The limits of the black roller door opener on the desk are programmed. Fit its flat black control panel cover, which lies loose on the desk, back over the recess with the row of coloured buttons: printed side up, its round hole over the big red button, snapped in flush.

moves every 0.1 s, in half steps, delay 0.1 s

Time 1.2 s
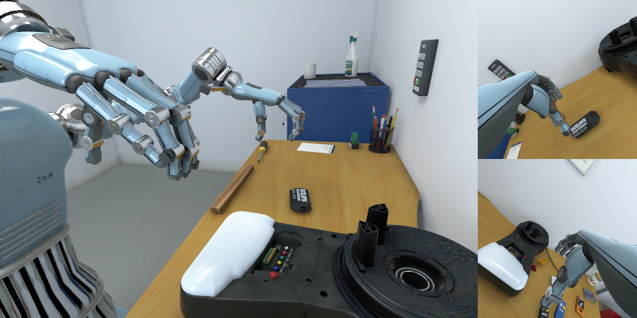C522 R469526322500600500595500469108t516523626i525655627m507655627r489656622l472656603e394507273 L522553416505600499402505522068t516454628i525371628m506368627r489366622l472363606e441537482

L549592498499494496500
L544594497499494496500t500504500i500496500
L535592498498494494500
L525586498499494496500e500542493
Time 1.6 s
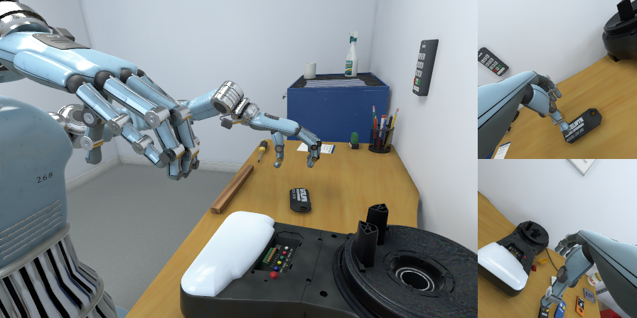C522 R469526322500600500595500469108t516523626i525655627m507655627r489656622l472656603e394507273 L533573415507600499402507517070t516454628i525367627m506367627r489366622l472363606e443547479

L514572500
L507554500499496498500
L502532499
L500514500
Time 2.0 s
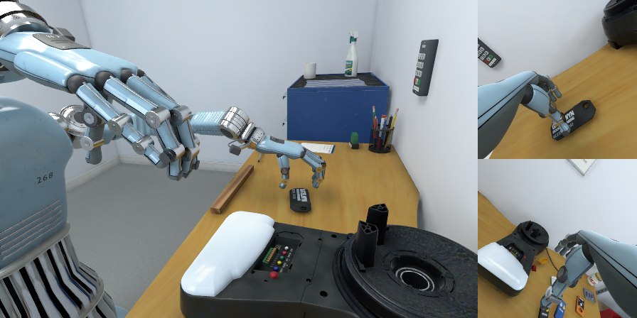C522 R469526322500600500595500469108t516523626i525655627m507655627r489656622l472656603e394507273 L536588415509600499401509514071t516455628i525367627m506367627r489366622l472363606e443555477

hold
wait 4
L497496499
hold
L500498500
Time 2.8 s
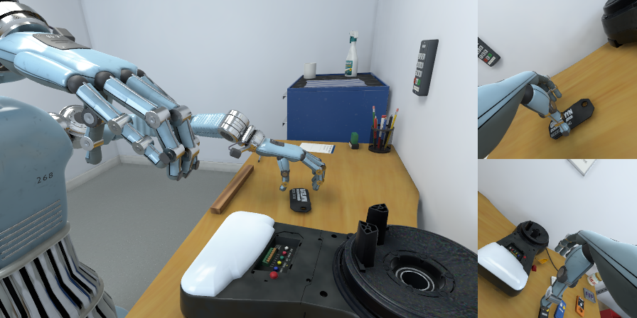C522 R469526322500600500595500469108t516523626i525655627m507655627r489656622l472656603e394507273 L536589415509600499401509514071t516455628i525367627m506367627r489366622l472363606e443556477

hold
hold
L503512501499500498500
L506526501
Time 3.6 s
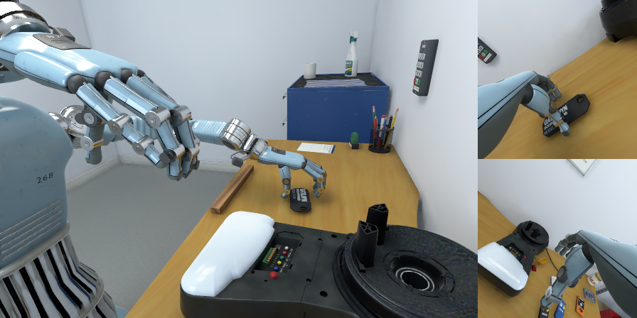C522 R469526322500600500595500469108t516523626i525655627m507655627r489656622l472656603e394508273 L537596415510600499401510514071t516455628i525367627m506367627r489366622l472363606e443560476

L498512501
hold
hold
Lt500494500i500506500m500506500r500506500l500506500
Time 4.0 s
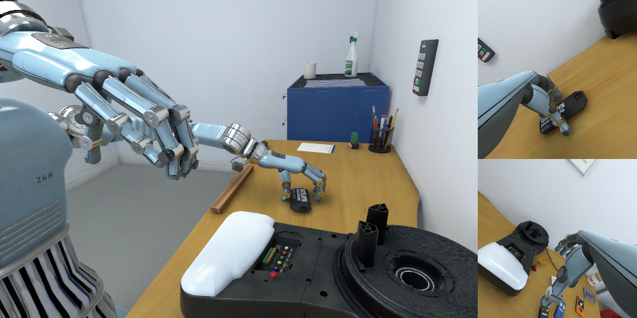C522 R469526322500600500595500469108t516523626i525655627m507655627r489656622l472656603e394507273 L537597415510600499401510514071t516455628i525367627m506367627r489366622l472363606e442561476

Lt500488500i500512500m500512500r500512500l500512500
Lt500488500i500512500m500512500r500512500l500512500
Lt500488499i500512500m500512500r500512500l500512500
Lt501493500i500505500m500505500r500505500l500505500
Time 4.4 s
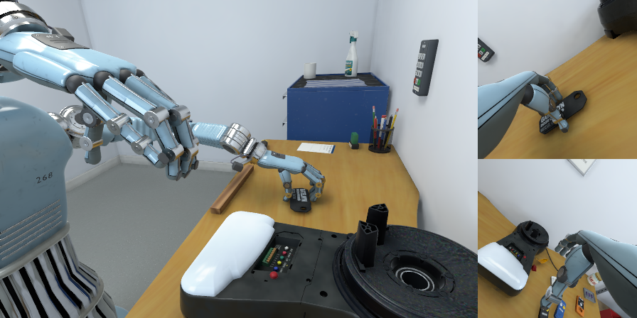C522 R469526322500600500595500469108t516523626i525655627m507655627r489656622l472656603e394508273 L537598415509600499401509514053t516447628i525377627m506377627r489377622l472374606e442561476

Lt501499500i500501500m500500499r500503500l500503500
Lt500499500m500501500r500501500
Lt500498500i500501500
Lt500495500i500504500m500504500r500503500l500502500
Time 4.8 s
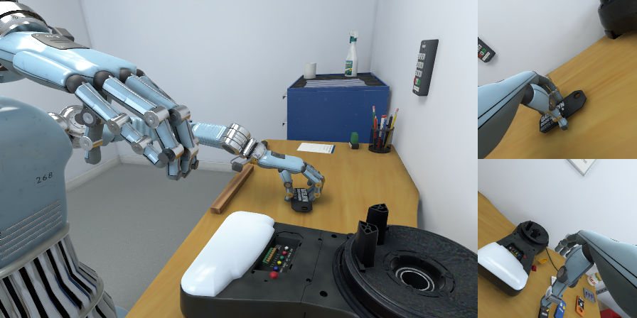C522 R469526322500600500595500469108t516523626i525655627m507655627r489656622l472656603e394508273 L537598415510599499402510514048t516445628i525380627m506378627r489382622l472380606e442561476

Lt500494500
hold
L498506501
R500500500 L500494500t501493500i499505500m500504500l500501500
L499480498
L497454492t501492500i499506500m500505499
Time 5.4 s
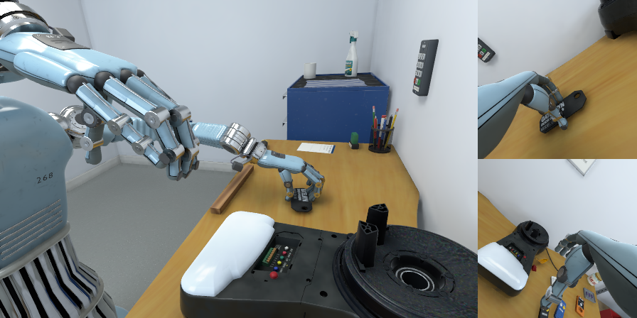C522 R469526322500600500595500469108t516523626i525655627m507655627r489656622l472656603e394508273 L537597415510600499401510514047t516444628i525380627m506379628r489385622l472382606e442561476

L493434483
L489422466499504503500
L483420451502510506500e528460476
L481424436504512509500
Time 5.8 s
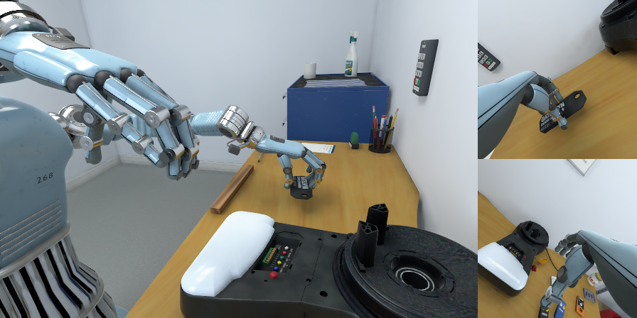C522 R469526322500600500595500469108t516523626i525655627m507655627r489656622l472656603e394507273 L536583410508600499402509516047t516443628i525380628m506379628r489385622l472383606e445556475

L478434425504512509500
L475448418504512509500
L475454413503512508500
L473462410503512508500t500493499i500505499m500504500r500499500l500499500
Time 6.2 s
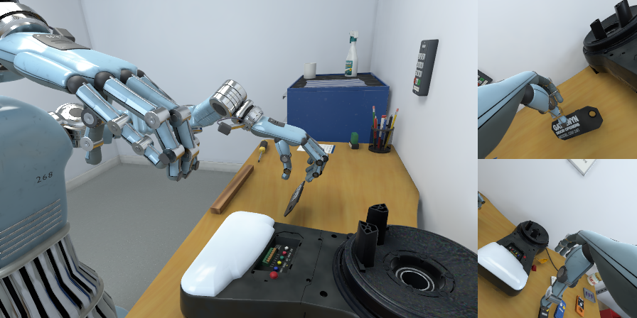C522 R469526322500600500595500469108t516523626i525655627m507655627r489656622l472656603e394507273 L531571395502600501403502524038t516439628i524385627m506382627r489385622l472383606e453550465

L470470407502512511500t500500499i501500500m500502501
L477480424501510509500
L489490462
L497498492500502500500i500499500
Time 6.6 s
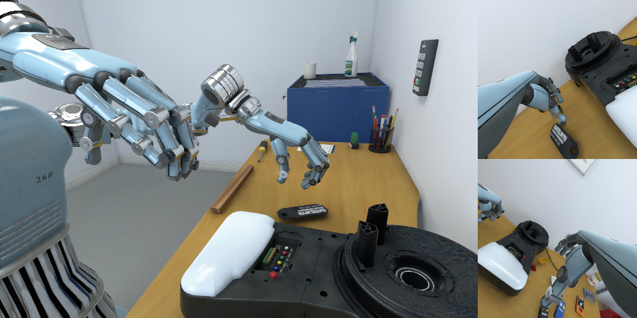C522 R469526321500600500595500469108t516523626i525655627m507655627r489656622l472656603e394507273 L525564376495600503406495532033t517436627i525386627m506385627r489384622l472382606e460547450

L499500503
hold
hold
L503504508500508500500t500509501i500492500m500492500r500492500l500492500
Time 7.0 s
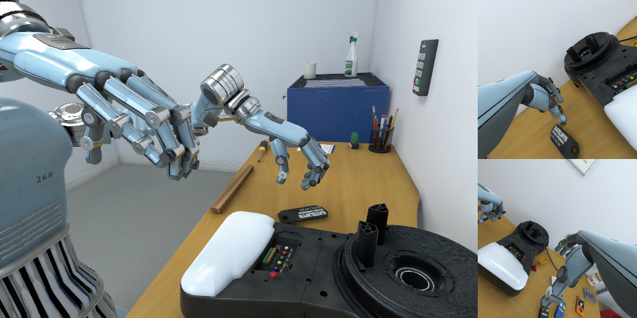C522 R469526322500600500595500469108t516523626i525655627m507655627r489656622l472656603e394507273 L525564376496600503406495533034t517436627i525386627m506385627r489384622l472382606e461547449

L507508517499516498500t500519501i500481500m500482500r500482500l501485500
L511512527496526498500
L512516533496532498500
L513520537496534498500l499495500
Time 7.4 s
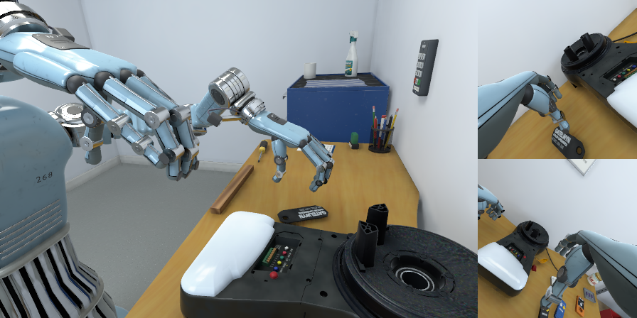C522 R469526322500600500595500469108t516523626i525655627m507655627r489656622l472656603e394507273 L527566380497600502412496547068t517453628i525368627m506369628r489368623l473368606e459548454

L513522537495536496500r500499500l499496500
L515522536493536497500
L515524533496534498500
L514526531496534498500
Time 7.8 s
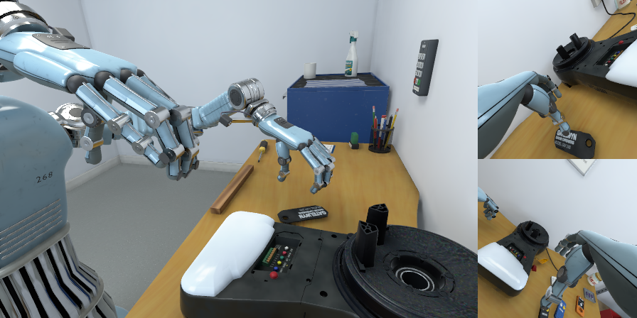C522 R469526322500600500595500469108t516523626i525655627m507655627r489656622l472656603e394507273 L530571387499600499427500569071t516455628i525367627m506367627r489366623l472363606e454552463

L511528531495536496500
L511530531495536496500
L511534527498536497500
L510536522498536497500
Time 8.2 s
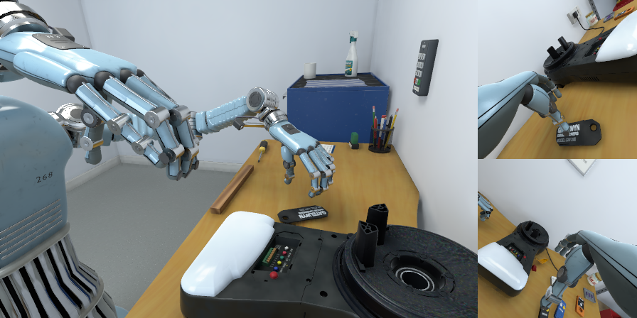C522 R469526322500600500595500469108t516523626i525655627m507655627r489656622l472656603e394507273 L533577394501600495448505586071t516455628i525367627m506367627r489366623l472363606e453555463

L508536519497534495500
L505536514498532497500
L504532509498528497500
L502526503499522498500
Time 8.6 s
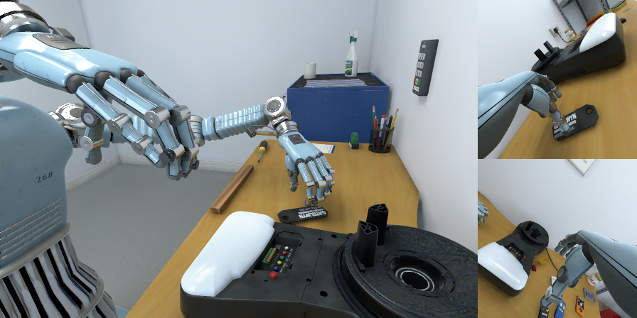C522 R469526322500600500595500469108t516523626i525655627m507655627r489656622l472656603e394507273 L534585397502600492472508596071t516455628i525367627m506367627r489366623l472363606e456557456

L501518502499516498500
L500508500
hold
hold
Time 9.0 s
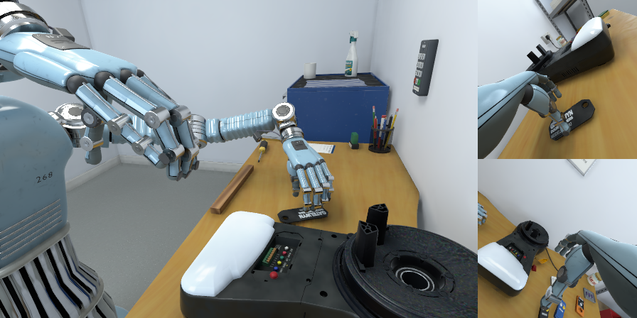C522 R469526322500600500595500469108t516523626i525655627m507655627r489656622l472656603e394507273 L535589397502599490482510598071t516455628i525367627m506367627r489366623l472363606e459556449

hold
hold
L499500503
L499500503500502500500
hold
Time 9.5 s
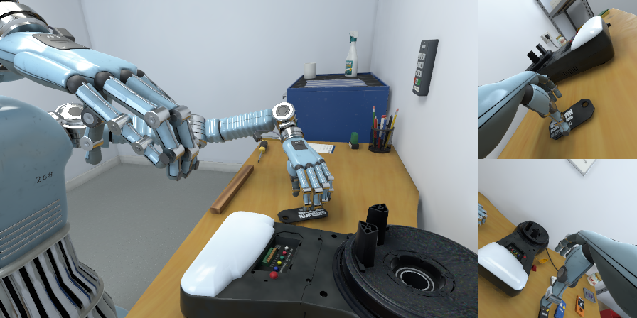C522 R469526322500600500595500469108t516523626i525655627m507655627r489656622l472656603e394507273 L535589398502600491481510598071t516455628i525367627m506367627r489366623l472363606e459556450

L499498498500500500500
hold
hold
L499512498
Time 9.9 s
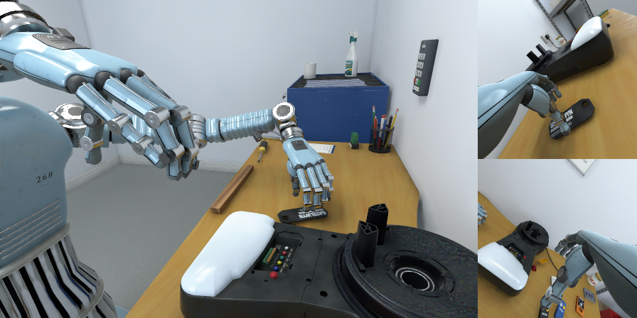C522 R469526322500600500595500469108t516523626i525655627m507655627r489656622l472656603e394507273 L535589398502600491482510598071t516455628i525367627m506367627r489366623l472363606e459556449

L499526496
L499536496
L499538498
L500530500
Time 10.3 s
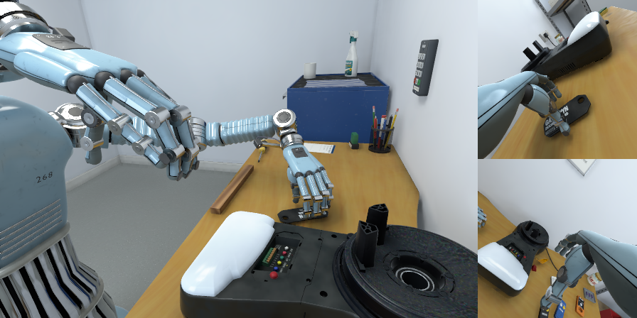C522 R469526322500600500595500469108t516523626i525655627m507655627r489656622l472656603e394507273 L535595397502600491482510598071t516455628i525367627m506367627r489366623l472363606e459558448

L500520500
hold
Lt499500500
R501500502
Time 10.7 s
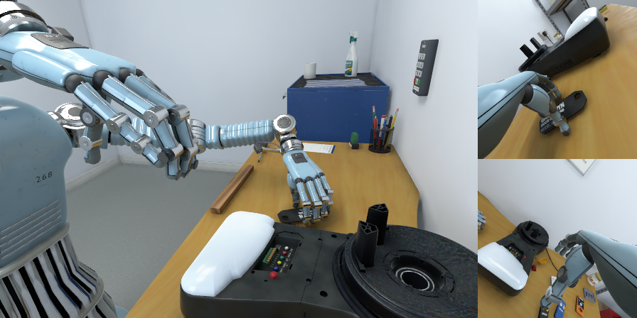C522 R469526322500600500595500469108t516523626i525655627m507655627r489656622l472656603e394507273 L535597397502600491482510598071t516455628i525367627m506367627r489366623l472363606e459560448

L498508501t500494500i500506500m500506500r500506500l500506500
Lt500488500i500512500m500512500r500512500l500512500
Lt500488500i500512500m500512500r500512500l500512500
Lt500488499i500512500m500512500r500512500l500512500
Lt500497500i500501500m500500499r500505500l500505500
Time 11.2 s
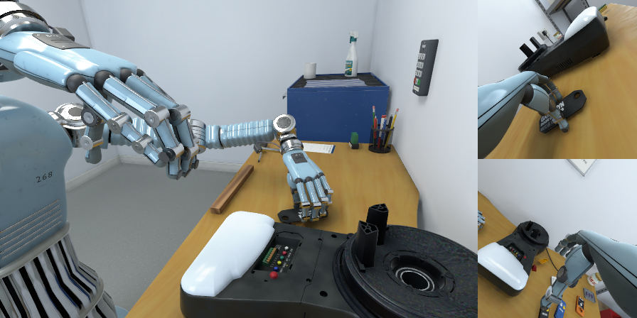C522 R469526322500600500595500469108t516523626i525655627m507655627r489656622l472656603e394507274 L535598397502600491481509598053t516447628i525377627m506378627r489377622l472374606e459560448

Li500501500m500500499r500503500l500503500
Lt500499500m500501499
Lt500496500i500503500m500503500r500502500l500502500
Lt500495500
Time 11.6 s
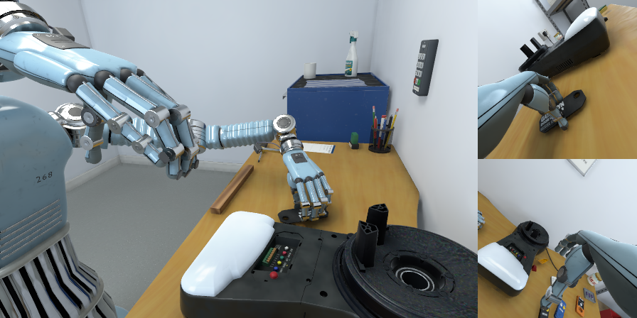C522 R469526322500600500595500469108t516523626i525655627m507655627r489656622l472656603e394507274 L535598397502600490482510598049t516445628i525380627m506378627r489382623l472380606e459560448

Li500504500m500503500r500502500
Lt500494500m500504500
L499506498
L499496498t501493500i499505500l500501500
L498480497
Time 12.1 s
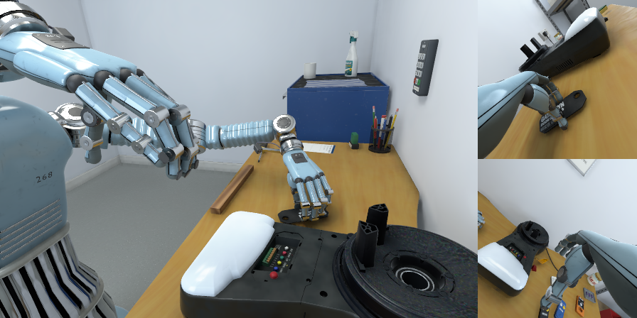C522 R469526322500600500595500469108t516523626i525655627m507655627r489656622l472656603e394507274 L535597397502600490482510598048t516444628i525380627m506379627r489385623l472382606e459560448

L497456492t501492500m500505500
L495436489500496500500
L491424477504484502500e494480533
L486420461508472504500
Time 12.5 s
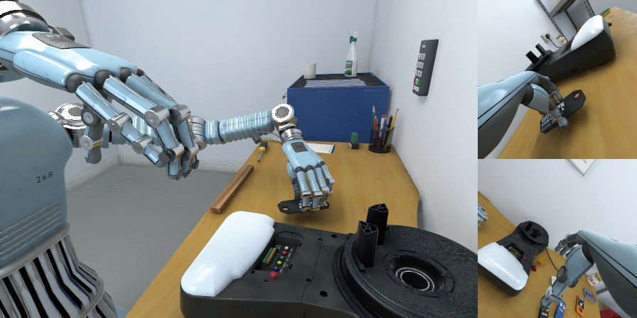C522 R469526322500600500595500469108t516523626i525655627m507655627r489656622l472656603e394507273 L534587395502600491479509597047t516443628i525380627m506379628r489385623l472382606e459558449

R499500498 L478422447509466506500
L476430436507466507500
L474440426506466505500
R498500501 L472450420506464505500
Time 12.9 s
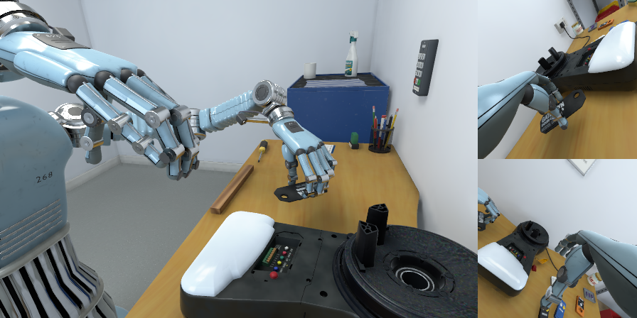C522 R469526322500600500595500469108t516523626i525655627m507655627r489656622l472656603e394507273 L530572383498600499455500589047t516443628i525380627m506379628r489385623l472382606e458552456

L470460416507464507500
L470468414507466507500
L468476410507466507500
L467484409507466507500
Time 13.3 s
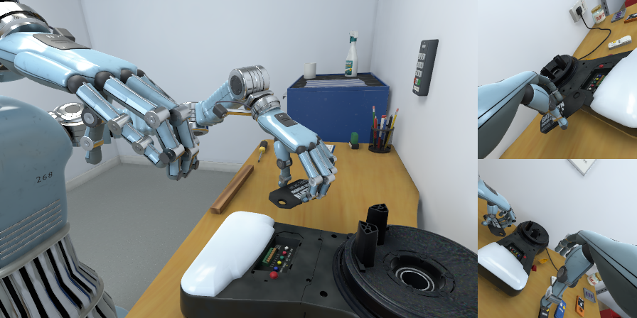C522 R469526322500600500595500469108t516523626i525655627m507655627r489656622l472656603e394507273 L524564365493600504433492574047t516443628i525380627m506379628r489385623l472382606e461546448

L467492409506466505500
L468500410506466505500
L472508420506470505500
L477516434505476504500
